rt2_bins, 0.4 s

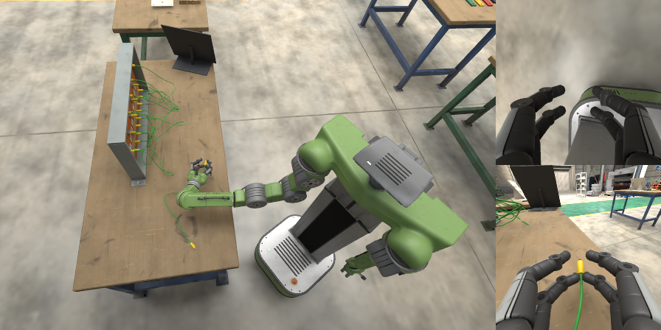R 302 -615 911, -73 -60 -32, -63 77 0, 22, tips 18 -19 147, 18 19 146, -18 13 144, -18 -5 142. L -146 274 411, -27 11 -96, 96 1 -27, 40, tips 18 28 147, 18 -28 147, -18 -28 147, -18 28 147. Base. Camera 621 -2 2112, -36 -34 -87, -78 62 8

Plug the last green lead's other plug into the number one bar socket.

0 121 104 135 96 135 147 210 128 128 128 128 128 128 128 128 128 128 128 128 128 128 128 128 128 128 173 128 128 128 128 128 128 128 128 128 128 128 128 128 128 128
